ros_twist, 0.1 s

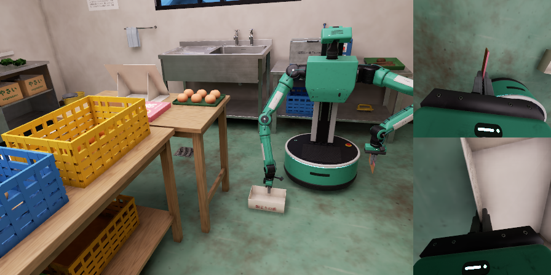R 409 -355 52, -1 -1 -100, 100 4 -1, 3. L 485 286 446, 0 1 -100, 1 -100 -1, 2. Base. Camera 2277 -93 1435, -84 -34 -43, -34 94 -7

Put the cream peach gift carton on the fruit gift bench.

right_twist: {linear: {x: -0.002, y: 0.000, z: 0.105}, angular: {x: -0.01, y: 0.03, z: 0.02}}
right_gripper: {position: 0.000}
left_twist: {linear: {x: 0.000, y: 0.000, z: 0.000}, angular: {x: 0.00, y: 0.00, z: 0.00}}
left_gripper: {position: 0.000}
cmd_vel: {linear: {x: 0.000, y: 0.000}, angular: {z: 0.00}}
